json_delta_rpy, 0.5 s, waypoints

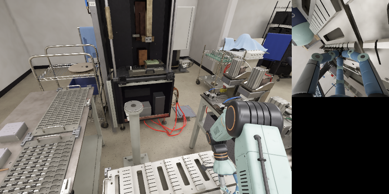R 275 -237 839, -72 -1 -69, 35 -86 -36, 11, tips 0 -13 146, 11 7 145, -12 6 147. Base. Camera 60 193 1550, 82 -16 -54, -19 -98 0

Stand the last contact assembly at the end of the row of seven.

{"arm": {"position": {"x": 13.6, "y": 0.5, "z": 22.3}, "rotation": {"roll": 0.0, "pitch": 0.2, "yaw": 0.1}, "grip": 0.11, "thumb": {"thumb_x": 0.0, "thumb_y": -1.7, "thumb_z": 0.0}, "index": {"index_x": 2.2, "index_y": 1.4, "index_z": 1.7}, "middle": {"middle_x": -1.5, "middle_y": 2.0, "middle_z": 0.0}}, "base": {"forward": -0.2, "left": 0.0, "turn_left": 0.0}}
